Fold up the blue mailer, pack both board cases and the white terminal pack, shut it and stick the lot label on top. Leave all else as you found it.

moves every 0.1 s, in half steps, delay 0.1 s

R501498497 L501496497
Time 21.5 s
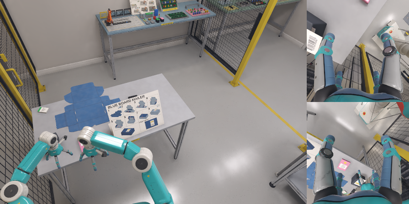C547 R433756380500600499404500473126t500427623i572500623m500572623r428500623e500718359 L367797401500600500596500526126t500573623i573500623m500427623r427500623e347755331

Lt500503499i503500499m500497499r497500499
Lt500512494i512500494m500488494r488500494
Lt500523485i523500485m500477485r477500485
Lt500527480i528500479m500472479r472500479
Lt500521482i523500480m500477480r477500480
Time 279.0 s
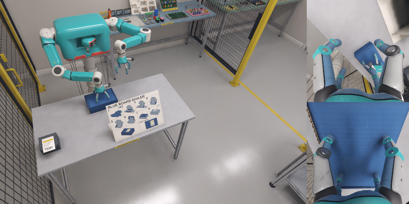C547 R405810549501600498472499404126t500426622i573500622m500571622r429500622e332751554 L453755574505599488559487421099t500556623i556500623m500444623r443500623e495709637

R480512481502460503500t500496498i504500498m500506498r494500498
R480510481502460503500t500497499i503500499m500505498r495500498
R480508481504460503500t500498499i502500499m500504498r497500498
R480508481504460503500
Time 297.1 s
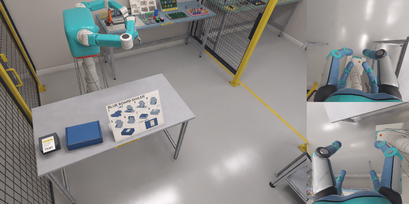C547 R472747671513599505413509549100t500443623i557500623m500557623r443500623e460700593 L455756750531594511594471483036t500524623i524500623m500476623r476500623e390708795

B503560525
R499498498 B501562517
B501563509
R495496496 B500565502
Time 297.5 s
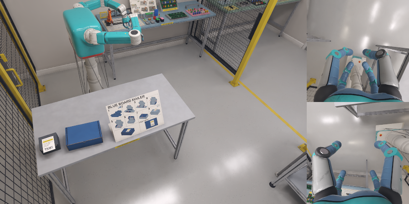C547 R475748687512599506407509537100t500443623i557500623m500557623r443500623e475700610 L448756763529594515596471496036t500524623i524500623m500476623r476500623e376708800

L498496497 B499566494
hold
B501563524
B511563525
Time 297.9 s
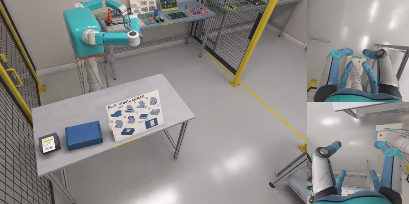C547 R475747682512599507409509540100t500443623i557500623m500557623r443500623e472700606 L450756759530594515595471493036t500524623i525500623m500476623r476500623e380708799

B522563499
B530561479
B537560477
L498494492 B545559477
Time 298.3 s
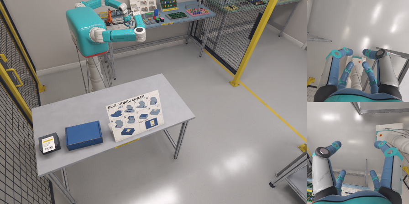C547 R483748697512599507406509533100t500443623i557500623m500557623r443500623e484700621 L452756772529594517596471500036t500524623i525500623m500475623r476500623e376709805

R494496506 B552558477
B558557477
B564556477
B569555477
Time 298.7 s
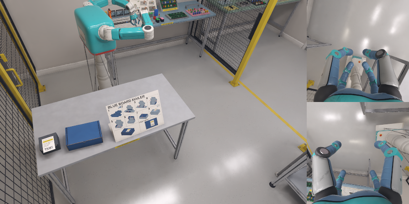C547 R500748708512599507406509533100t500443623i557500623m500557623r443500623e501700631 L470756783529594517596471500036t500524623i525500623m500475623r476500623e393708815

B572554477
B576552477
B577551478
B577550478
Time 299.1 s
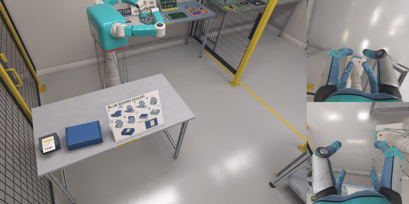C547 R525747723512599507406509533100t500443623i557500623m500557623r443500623e526700646 L495756798529594517596471500036t500524623i525500623m500475623r476500623e418708830

B576549477
B575548477
B572546477
B568545477
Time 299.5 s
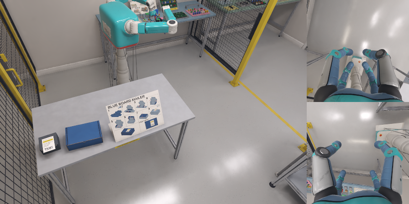C547 R551747739512599507406509533100t500443623i557500623m500557623r443500623e552700662 L521756814529594517596471500036t500524623i525500623m500475623r476500623e444708846

B564544477
R496496497 B558544477
B552543477
B545542476
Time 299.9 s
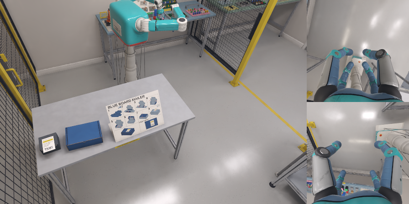C547 R572748752512599507406509533100t500443623i557500623m500557623r443500623e574700675 L542756827529594517596471500036t500524623i525500623m500475623r476500623e465708859

B536542476
B529541476
B521541476
B512541476
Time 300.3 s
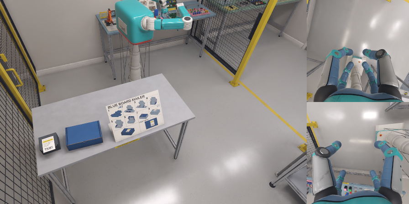C547 R584748759512599507406509533100t500443623i557500623m500557623r443500623e587700683 L553756834529594517596471500036t500524623i525500623m500475623r476500623e478708867

hold
hold
hold
hold
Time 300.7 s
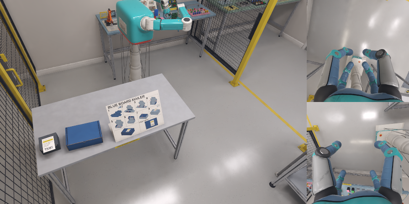C547 R585747753512599507408509538100t500443623i557500623m500557623r443500623e585700678 L558756829530594515596471495036t500524623i525500623m500475623r476500623e486708867

hold
hold
hold
hold
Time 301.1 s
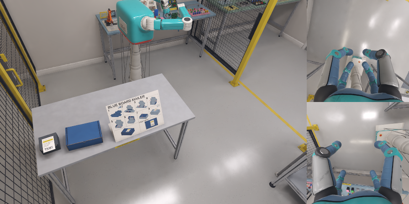C547 R585748755512599507407509537100t500443623i557500623m500557623r443500623e586700679 L558756831529594516596471496036t500524623i525500623m500475623r476500623e485708868

hold
B500500500
B501500498
B506500492
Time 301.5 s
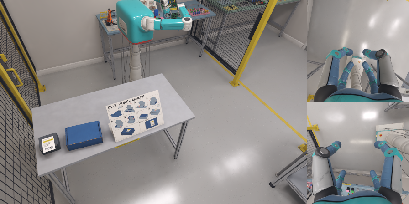C547 R585748755512599507407509536100t500443623i557500623m500557623r443500623e586700679 L557756831529594516596471497036t500524623i525500623m500475623r476500623e485708867

B511500483
B515500474
R503500498 B519499467
L499498498 B523498460
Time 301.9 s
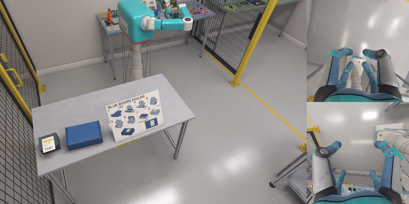C547 R589748753512599506409509540100t500443623i557500623m500557623r443500623e588700679 L564756831530594515595471493036t500524623i525500623m500475623r476500623e491708869

L498496497 B527496456
B531495454
B535493452
B539492450
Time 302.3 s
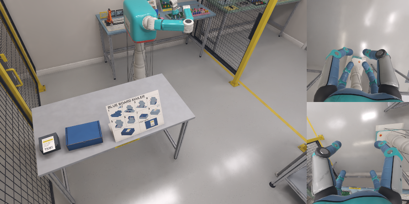C547 R600747742513599505415509552100t500443623i557500623m500557623r443500623e588700669 L587756822532594510593471480036t500524623i525500623m500475623r476500623e517708871

R499498498 B542490452
B545489457
B548487454
B551485450
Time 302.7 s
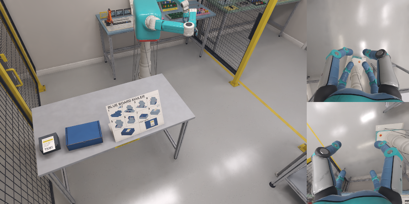C547 R615747724514599502427509568100t500443623i557500623m500557623r443500623e588700655 L618756805533594504587471461036t500524623i525500623m500475623r476500623e559708867

B553484446
B556482443
R501498497 B558480441
L499498498 B561477440
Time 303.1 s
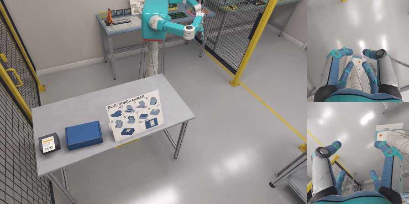C547 R628747702514599499444509583100t500443623i557500623m500557623r443500623e587700641 L649756780533594496577471443036t500524623i525500623m500475623r476500623e604709854

B563475438
B564474436
B564472435
R497498499 B564470437
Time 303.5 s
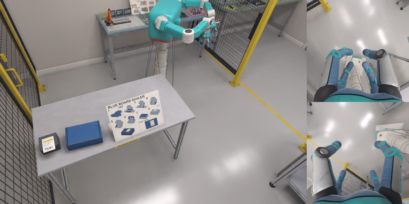C547 R639747673513599495467509594100t500443623i557500623m500557623r443500623e583700625 L678756744531594488560471426036t500524623i525500623m500475623r476500623e652709827

B563468439
B563466438
R499498498 B561464440
B559462442
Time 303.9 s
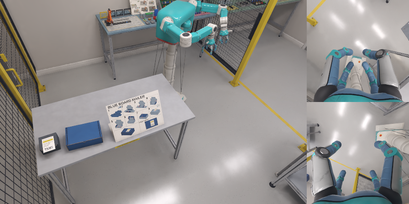C547 R642748644511599492491509599100t500443623i557500623m500557623r443500623e576700610 L698756702527594481540471413036t500524623i525500623m500475623r476500623e694709789

L497496499 B557460445
B554458449
B552456451
B549455456
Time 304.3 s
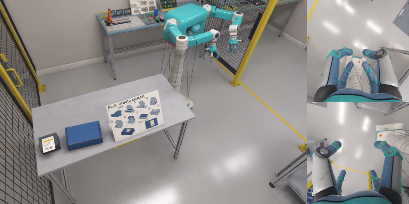C547 R640748616509599490513509599100t500443623i557500623m500557623r443500623e568700598 L707756660522594475519471406036t500524623i525500623m500475623r476500623e723708745

B546453459
B542451463
B538450469
B533448475
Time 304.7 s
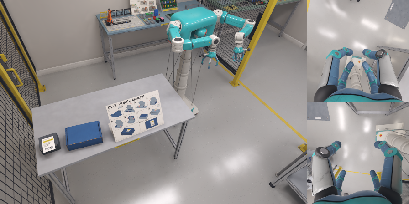C547 R633748594507599488531509595100t500443623i557500623m500557623r443500623e559700590 L708756625517594472502471404036t500524623i525500623m500475623r476500623e739708704

L498496505 B529446480
B525445486
B520444491
R499496503 B515443497
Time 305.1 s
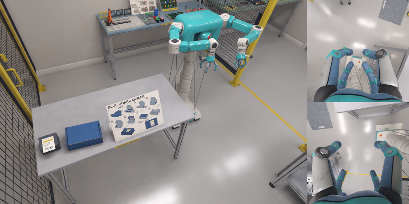C547 R628748580506599488542509590100t500443623i557500623m500557623r443500623e553700585 L706756602514594470490471405036t500524623i525500623m500475623r476500623e746708675

B511442503
B507441510
B503440516
L500496504 B503440519
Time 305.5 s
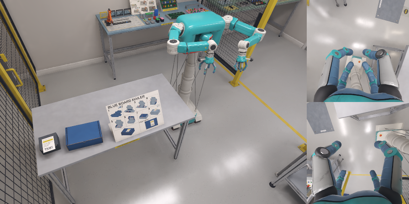C547 R625748575505599487546509588100t500443623i557500623m500557623r443500623e549700583 L704756594512594469486471405036t500524623i525500623m500475623r476500623e748708662

B507442502
B515442494
B525443513
B533444520
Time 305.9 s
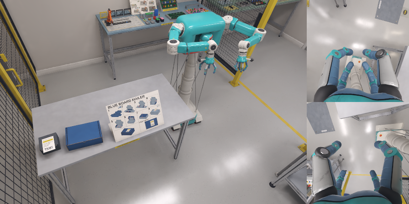C547 R624747571506599487547509588100t500443623i557500623m500557623r443500623e550700580 L703756590513594469486471405036t500524623i525500623m500475623r476500623e749708660

B539444522
R501496506 B546445523
B553446523
L500500496 B558447523
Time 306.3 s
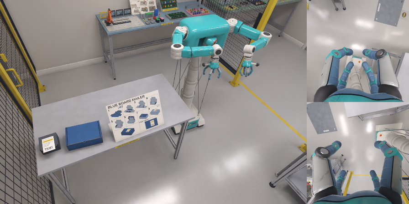C547 R631747556505599487547509588100t500443623i557500623m500557623r443500623e556700566 L710755575512594469485471406036t500524623i525500623m500475623r476500623e754708645

B563448524
B567449524
B570451524
B573452525
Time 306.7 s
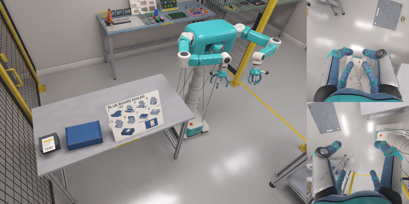C547 R642748532505599487547509588100t500443623i557500623m500557623r443500623e565700543 L721756550512594469485471405036t500524623i525500623m500475623r476500623e764708621

B575453525
B576455526
B576456526
B575458526
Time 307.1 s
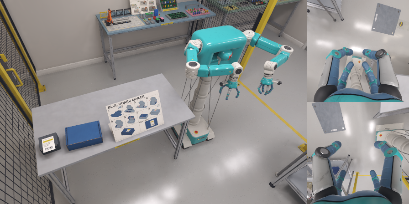C547 R654748503505599487547509588100t500443623i557500623m500557623r443500623e577700514 L733756521512594469485471405036t500524623i525500623m500475623r476500623e776708593

B573459527
B571460527
B568462527
R499496503 B564463528
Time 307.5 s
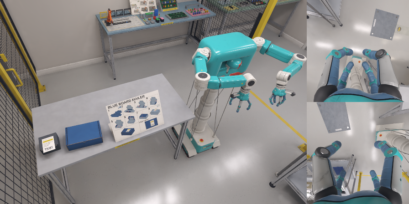C547 R665748475505599487547509588100t500443623i557500623m500557623r443500623e589700486 L744756494512594469485471405036t500524623i525500623m500475623r476500623e787708565

B559464528
L500496504 B553465528
B547466527
L498496505 B540466527
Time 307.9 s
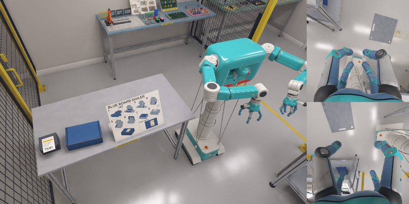C547 R674748453505599487547509588100t500443623i557500623m500557623r443500623e598700463 L753756472512594469486471405036t500524623i525500623m500475623r476500623e797708543

B534467527
B527467527
B519468527
B511468527
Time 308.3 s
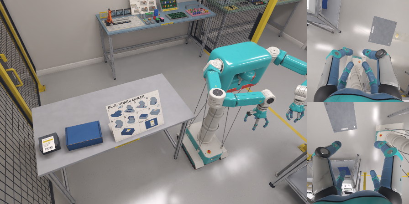C547 R679748441505599487547509588100t500443623i557500623m500557623r443500623e604700450 L758756460512594469486471405036t500524623i525500623m500475623r476500623e802708530

B506468526
B505469514
B509470497
B514469489
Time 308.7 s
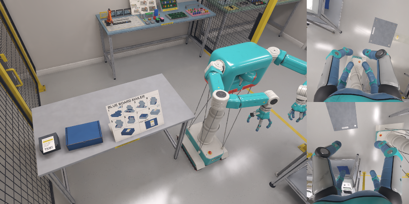C547 R682747440505599487545509589100t500443623i557500623m500557623r443500623e608700446 L761756461513594469487471405036t500524623i525500623m500475623r476500623e804708530

R497502495 B520469490
L501500497 B524468488
B528468483
B533467478
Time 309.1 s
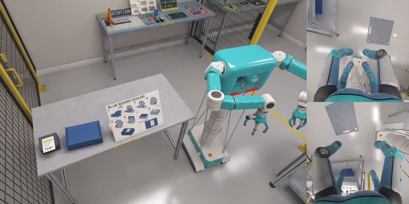C547 R674748432504599487554509584100t500443623i557500623m500557623r443500623e601701445 L754756444510594468478471407036t500524623i525500623m500475623r476500623e804709511

B538466472
R498500497 B542465466
R499498498 L499498498 B547464460
B551462457
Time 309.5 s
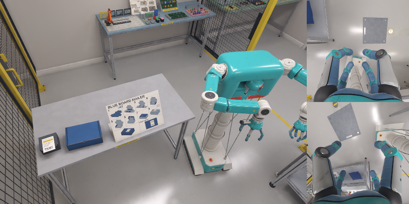C547 R661748419502599486566509575100t500443623i557500623m500557623r443500623e591700443 L742756419505594467464471411036t500524623i525500623m500475623r476500623e802709480

L497498499 B555461453
B558460449
R497498499 B562458444
L497498499 B564457442
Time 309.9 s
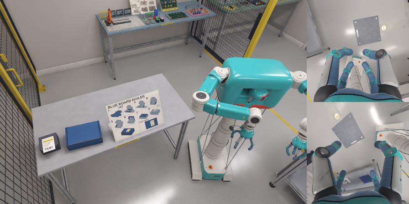C547 R642747403499599486579509560100t500443623i557500623m500557623r443500623e578700441 L721756387498594467447471420036t500524623i525500623m500475623r476500623e792709436

B566455440
B566454438
B566452438
B568450437
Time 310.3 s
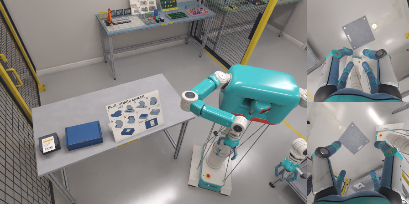C547 R614747390496599487592509539100t500443623i557500623m500557623r443500623e563700442 L688756355490594468430471435036t500524623i525500623m500475623r476500623e769709386

B568448437
B567447436
B566445437
B565442437
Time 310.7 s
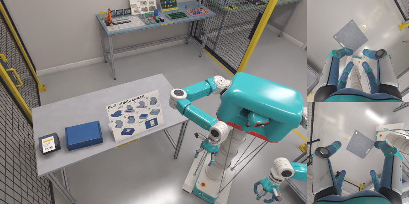C547 R585747381493599488598509517100t500443623i557500623m500557623r443500623e547700446 L648756330483594471417471453036t500524623i525500623m500475623r476500623e733709341

R496502493 B563440423
B563444427
B560450439
B557451435
